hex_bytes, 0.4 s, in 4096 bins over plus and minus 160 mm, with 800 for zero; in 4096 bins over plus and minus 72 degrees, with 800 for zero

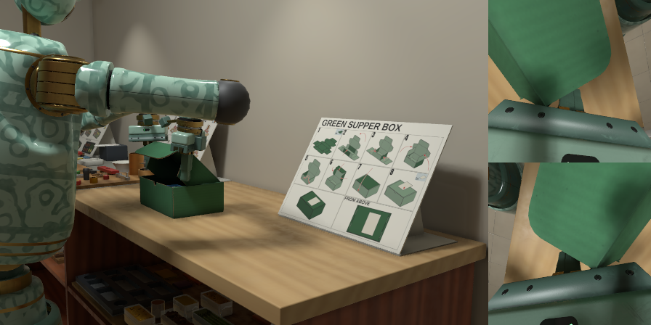R -155 213 1321, -11 99 8, 33 -4 94, 0. L -287 211 1520, 3 99 -13, -100 4 5, 0. Base. Camera 327, 0 13 99, 100 0 0

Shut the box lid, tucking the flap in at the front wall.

8577487B47A976999EFE584288D8DB81A7AC7A8FF8800800800
